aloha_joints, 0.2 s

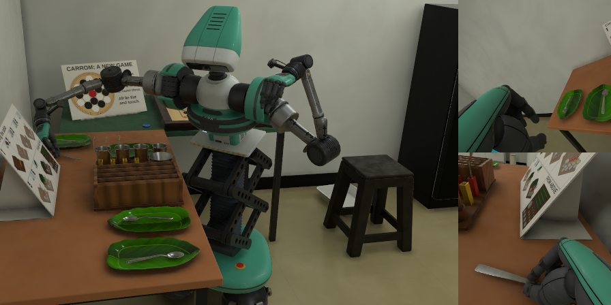R joints 118 88 -122 63 149 -70 -53, 456 -545 16, -15 46 -87, 94 33 1, 0, tips 15 34 125, 16 52 126, 6 44 69, -10 41 61, -22 40 56. L joints 39 58 50 140 85 -105 23, 370 330 350, 47 -9 -88, -87 14 -48, 8, tips 15 -30 125, 15 -63 126, 7 -44 74, -10 -40 66, -21 -39 59. Torso joints 135. Base. Camera 1879 971 816, -83 -42 -36, -47 88 4
[0.677, 1.010, 0.865, 2.450, 1.483, -1.838, 0.410, 0.09, 0.015, -0.030, 0.125, 0.015, -0.063, 0.126, 0.007, -0.044, 0.074, -0.010, -0.040, 0.066, -0.021, -0.039, 0.059, 2.053, 1.540, -2.121, 1.093, 2.593, -1.225, -0.928, 0.00, 0.015, 0.034, 0.125, 0.016, 0.052, 0.126, 0.006, 0.044, 0.069, -0.010, 0.041, 0.061, -0.022, 0.040, 0.056, 0.135, 0.000, 0.000, 0.000]

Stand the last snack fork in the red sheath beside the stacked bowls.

[0.677, 1.009, 0.866, 2.450, 1.484, -1.839, 0.410, 0.09, 0.015, -0.030, 0.125, 0.015, -0.064, 0.126, 0.007, -0.044, 0.074, -0.010, -0.040, 0.066, -0.022, -0.040, 0.059, 2.068, 1.552, -2.101, 1.105, 2.564, -1.238, -0.902, 0.00, 0.016, 0.040, 0.123, 0.017, 0.050, 0.124, 0.006, 0.044, 0.069, -0.010, 0.041, 0.061, -0.021, 0.040, 0.056, 0.135, 0.000, 0.000, 0.000]
